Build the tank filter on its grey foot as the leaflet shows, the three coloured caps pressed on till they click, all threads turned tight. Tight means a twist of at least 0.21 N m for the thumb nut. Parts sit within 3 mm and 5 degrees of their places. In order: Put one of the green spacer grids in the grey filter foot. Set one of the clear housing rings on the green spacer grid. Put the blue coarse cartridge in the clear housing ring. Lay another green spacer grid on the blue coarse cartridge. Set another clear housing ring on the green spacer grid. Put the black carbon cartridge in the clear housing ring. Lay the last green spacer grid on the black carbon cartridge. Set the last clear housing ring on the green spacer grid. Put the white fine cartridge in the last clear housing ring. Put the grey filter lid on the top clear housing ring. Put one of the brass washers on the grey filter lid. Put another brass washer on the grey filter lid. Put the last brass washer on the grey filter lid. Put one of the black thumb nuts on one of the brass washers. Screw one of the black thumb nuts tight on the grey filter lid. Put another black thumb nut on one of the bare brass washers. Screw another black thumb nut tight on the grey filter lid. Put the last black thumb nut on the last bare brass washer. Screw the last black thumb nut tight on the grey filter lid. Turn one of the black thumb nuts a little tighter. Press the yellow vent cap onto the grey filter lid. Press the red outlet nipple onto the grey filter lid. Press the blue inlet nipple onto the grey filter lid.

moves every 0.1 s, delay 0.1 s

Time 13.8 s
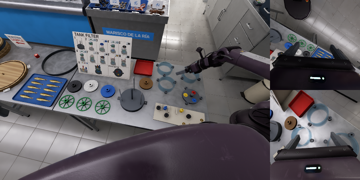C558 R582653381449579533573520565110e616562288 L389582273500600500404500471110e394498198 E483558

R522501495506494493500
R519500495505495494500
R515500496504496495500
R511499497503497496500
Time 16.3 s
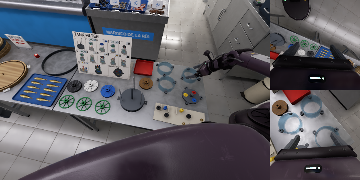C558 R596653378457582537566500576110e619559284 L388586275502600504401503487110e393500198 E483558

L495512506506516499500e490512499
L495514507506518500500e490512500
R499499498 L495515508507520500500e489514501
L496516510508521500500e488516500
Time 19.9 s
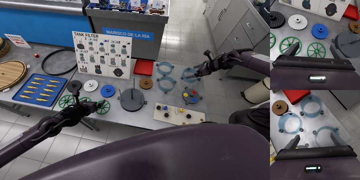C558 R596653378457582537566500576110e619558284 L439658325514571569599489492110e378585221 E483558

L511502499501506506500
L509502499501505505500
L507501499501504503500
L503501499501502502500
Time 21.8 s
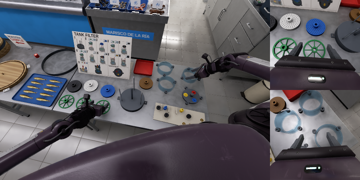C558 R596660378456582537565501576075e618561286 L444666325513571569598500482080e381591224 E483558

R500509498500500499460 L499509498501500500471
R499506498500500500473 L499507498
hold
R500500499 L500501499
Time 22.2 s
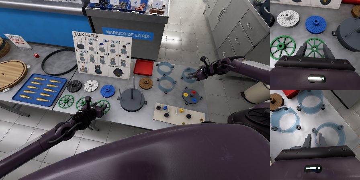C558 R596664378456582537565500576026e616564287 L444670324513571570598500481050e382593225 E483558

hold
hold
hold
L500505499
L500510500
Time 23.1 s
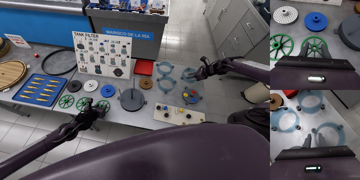C558 R596664378456582537565500576026e616564287 L445675325513571570598500481044e384595226 E483558

hold
L500500499500500500475
hold
L499499499
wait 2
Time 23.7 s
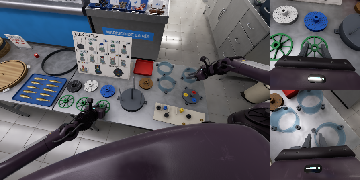C558 R596664378456582537565500576026e616564287 L445675325513571569598500481038e384595226 E483558

hold
hold
hold
L500494499
L500487499
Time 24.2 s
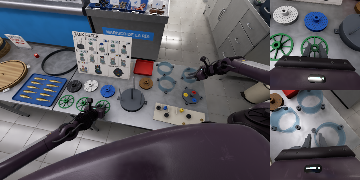C558 R596664378456582537565500576026e616564287 L445675325513571569598500481027e384595226 E483558

L500477499
L500467498
L501457499
L503451500
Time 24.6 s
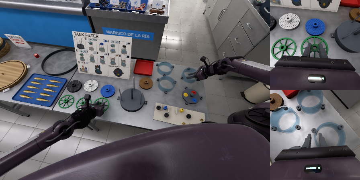C558 R596664378456582537565500576026e616564287 L445663325513571570598500482027e382592225 E483558

L506450501
L508451502
L512451502
L517453503
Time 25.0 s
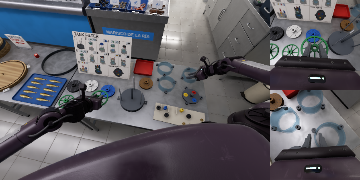C558 R596664378456582537565500576026e616564287 L448641326513571570598500481027e378586226 E483558

L524457505e510505535
L531462507
L538472509
L544483510
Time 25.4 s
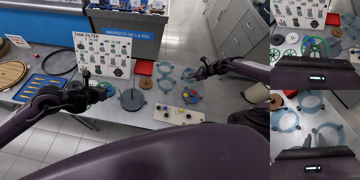C558 R596664378456582537565500576026e616564287 L460624329513570570598500481027e382588239 E483558

L548492511
L549498511
L549503510
L545508508
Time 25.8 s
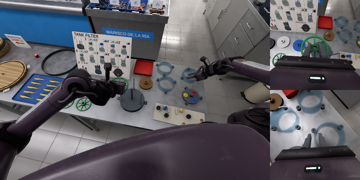C558 R596664378456582537565501576026e616564287 L481621334513571570598501481027e400595259 E483558

L534517505500500499500
L520524503
L508522501
L500514499
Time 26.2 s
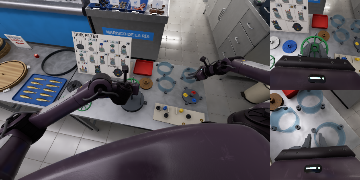C558 R596664378456582537565501576026e616564287 L494630337512571569598500482027e409595267 E483558

L498507498
hold
hold
hold
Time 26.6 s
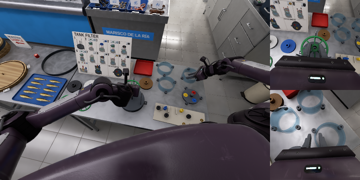C558 R596664378456582537565500576026e616564287 L494633337513571569598500481027e407593268 E483558

hold
L499499499
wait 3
R499502498 L500502498
R499507498 L500506498501500501500
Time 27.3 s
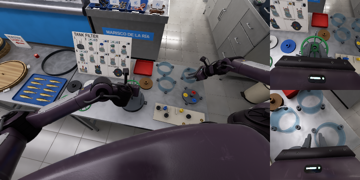C558 R596664378456582537565500576026e616564287 L494633337513571569598500481027e407593268 E483558

R498512498 L499508499
R498515499 L499509499
R499512499 L500515499
R499507498 L500522499
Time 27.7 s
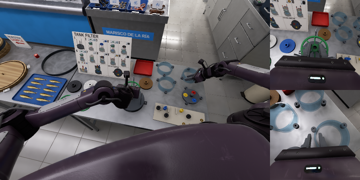C558 R596670378456582537565501576026e614567288 L494637337512571570598501482027e406591269 E483558

R500503498 L500530498
R500500498500500499474 L499536498
L499539498
L499539498
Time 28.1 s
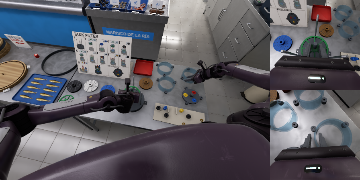C558 R596672377457582537565500576026e614568289 L494652337512571570598501482027e406587272 E483558

L499534498
L499526498
L499518498
L500511498
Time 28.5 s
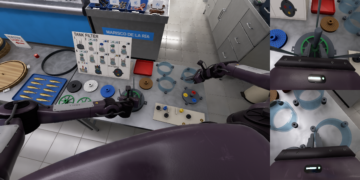C558 R596672377457582537565500576007e614568289 L494666337512570570598501482027e409586274 E483558

hold
L499500499
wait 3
L499499498500500500513
hold
hold
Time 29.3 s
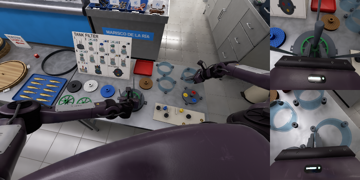C558 R596672377457582537565500576007e614568289 L494668337512571570598501481027e410587275 E483558

hold
hold
hold
hold
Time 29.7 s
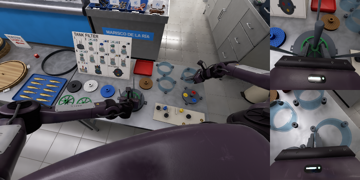C558 R596672377457582537565500576007e614568289 L494668337512571570598501481040e410587275 E483558

hold
R499493499 L499495495
R498485498 L498490489
R495473496 L495481481
R490464494 L491473473
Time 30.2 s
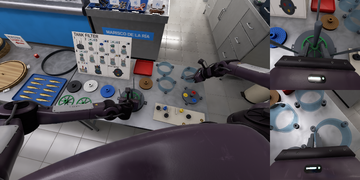C558 R595668377457582537565500576007e614566288 L494665334512571570598501482040e409586274 E483558

R478463489 L481469470
R466467483500501500500 L470470472
R458472480 L459478482e462481476
R455477479 L451489494
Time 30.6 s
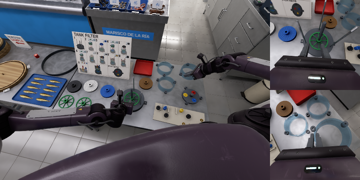C558 R584653372458582538566500575007e620557281 L484652322513570570598501481040e397581269 E483558

R454480480501501501500 L449500507
R455481480 L453508519500500500504
R455481479 L459514529
R455480479500501500500 L467518535
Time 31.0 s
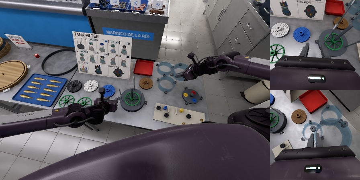C558 R565645364458582539567500574007e623551277 L464653328513571570598501481040e384572259 E483558

R455480479 L474520540
R454480478 L479522542500501499500
R454480479500501500500 L483521539
R454480478 L488518534500500500500
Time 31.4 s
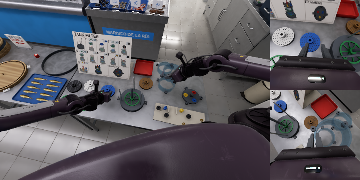C558 R545636355458582539568500573007e623551276 L453663346514571569598500481044e386572260 E483558

R454479478 L493512523
R454480478500501500500 L496507513
R455480478 L498503505
R454479478
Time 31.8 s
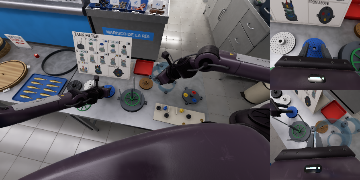C558 R525628345459582540570500572007e620556282 L450668355513571569598500481044e391575265 E483558

R454480479500501500500
R454481479e467520542
R454480479
R455482479501501500500 L499499499
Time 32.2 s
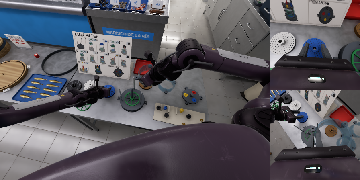C558 R505619337459582540571500571007e609565297 L450668356513571569598500481044e391576265 E483558

R454490478e445502543
R455501478500501500500e446489539
R468516484e462491524
R483528490e482502509 Le503498502
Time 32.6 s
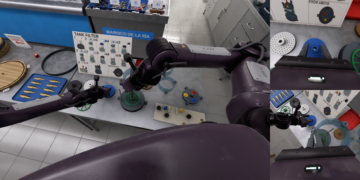C558 R486617328460582541571500570007e588565316 L450668356513571569598500481044e392575265 E483558

R494525495500500500500
R500516497
R502508498
hold
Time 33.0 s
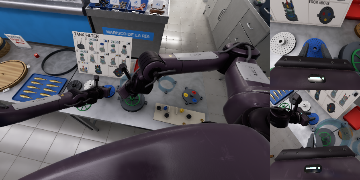C558 R483627326460582541572500570007e583567317 L450668355513571569598500481044e391575265 E483558

R500499499
hold
hold
hold
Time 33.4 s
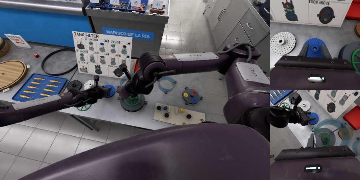C558 R483627327460582541572500570007e583568317 L450668356513571569598500481044e392575265 E483558

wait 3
R501501499500501500500
R501502500500502500500
R501503500
R500504499
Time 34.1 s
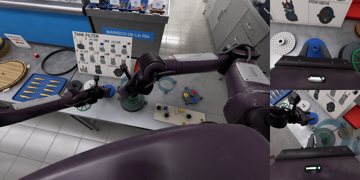C558 R483628327461582541573500569007e583568317 L450668356513571569598500481044e391575265 E483558

R501505498
R501504498
hold
R500500499
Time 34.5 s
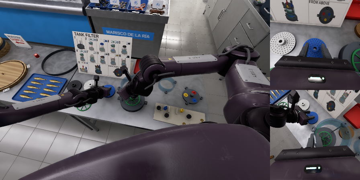C558 R484630327461582541573500569007e584569317 L450668356513571569598500481044e391575265 E483558

hold
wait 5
R501499499
hold
hold
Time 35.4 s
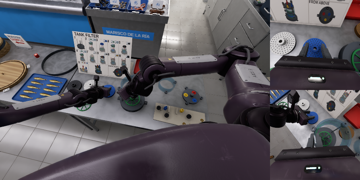C558 R484631327461582541573500569007e584569316 L450668356513571569598500481044e392575265 E483558

hold
R500503499 L501502499
R500510499 L501505499
R501519499 L501509499
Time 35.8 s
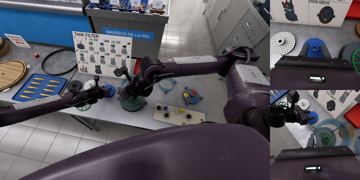C558 R484632327461582541573500569007e584570316 L450669356513571569598500481044e392575266 E483558

R501528498 L500511499
R501534499 L500510498
R501536499 L500505499
R500537499 L501502499
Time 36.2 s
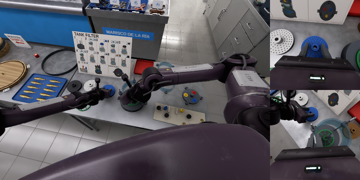C558 R484645327461582541573500569007e586575313 L450673356513571569598500481044e393578266 E483558

R500537498 L501500499500500500475
R501531498
R501524499 L500499499
R500515499
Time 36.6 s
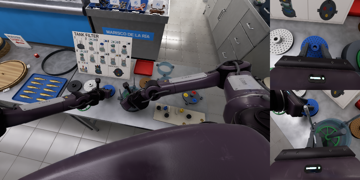C558 R484660327461582541573500569007e587580311 L451673356513571569598500481044e394578266 E483558

R500509499
hold
hold
hold
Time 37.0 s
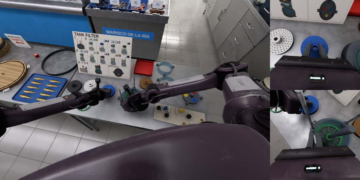C558 R484664327461582541573500569007e586581311 L451673356513571569598500481027e394578266 E483558

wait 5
L501499499
hold
hold
hold
R501500499500500500513
hold
hold
hold
hold
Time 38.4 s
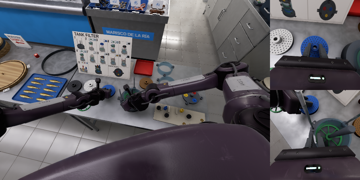C558 R484664327460582541573501569020e586581311 L451673356513571569598500481027e394578266 E483558

hold
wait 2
R502494496e500496502
R505488493 L500498499
R510479488 L500493499
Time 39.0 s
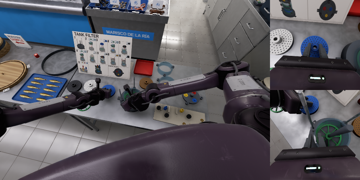C558 R484662326461582541573501569020e586580311 L451673356513571569598500481027e394578266 E483558

R516470484 L500485499
R522464480 L501473499
R528463477499500499500 L501462498
R535470476496500496500 L504454497
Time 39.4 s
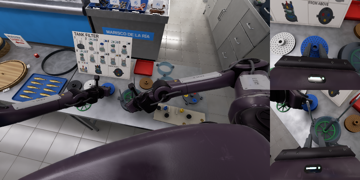C558 R492649319461582541573501569020e594575308 L451665355513571569598500481027e391575265 E483558

R543480477493500492500 L507449496
R549498486490499489500 L511447495e493477500
R550513498488499488506 L516449494e496479503
R547520513489499490500 L523452491e501483507
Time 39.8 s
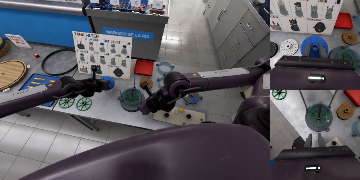C558 R511644312470590531572500569020e605567303 L455643354513571570598500481027e387566264 E483558

R541520527491499491500 L528456488e506486511
R536519534492500491500 L534462485e512491516
R532519537492500491500 L539468483e519493522
R529518539492499492500 L544475481e526497527
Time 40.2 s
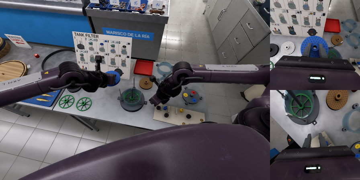C558 R528653324483597517571500570026e610563297 L467625348513571569598500481027e388560268 E483558

R527516541493499493500 L546480480e533499529
R526516542494499493500 L548490479e537503530
R524515541494499493500 L545501480e539507526
R521513538495500494500 L533518484e530513516
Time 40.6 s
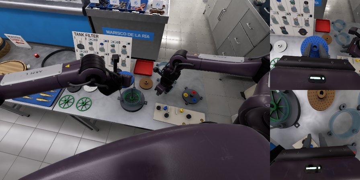C558 R540661343493600506570500571026e605564302 L488619340513571569598500481027e401559279 E483558

R518510533496500495500 L518529490e516515506
R512507523498500497500 L506526494e505511500
R506503513499500498500 L500516497
R503501504 L499507497
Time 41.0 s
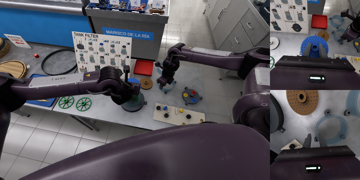C558 R547666355499600500570501571026e597566308 L495630337513571569598501481027e410565283 E483558

R501499500
hold
hold
hold
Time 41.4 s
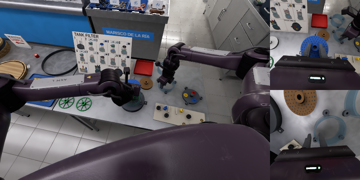C558 R548666356500600500570500571026e596566309 L495631337513571569598500481027e410565283 E483558

hold
hold
hold
hold
L500502498
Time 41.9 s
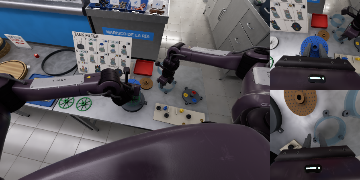C558 R548666356500600500570500571026e596566309 L495631337513571569598500481027e410565283 E483558

L499505498
L498507498
L498508499
L499512498
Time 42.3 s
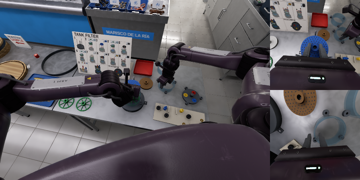C558 R548666356500600500570500571026e596566309 L495633337513571569598500481027e409566283 E483558

L500517498
L500525498
L500532498
L499536499
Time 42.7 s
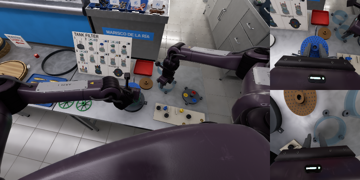C558 R548666356500600500570500571026e596566309 L495641337513571569598501481027e410567283 E483558

L499536499
L499530498
L499522498
L500515498
